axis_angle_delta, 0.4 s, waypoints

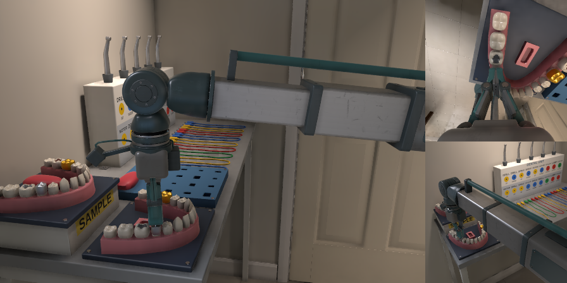R 752 143 927, 0 0 -100, 35 -94 0, 0. Base. Camera 538 674 1241, 19 -94 -30, -98 -20 -1

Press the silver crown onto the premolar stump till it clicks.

position: 1.6 -2.7 2.0; rotation: -0.02 0.05 1.00 6.0; gripper: 4.0
base: -0.1 0.0 0.0
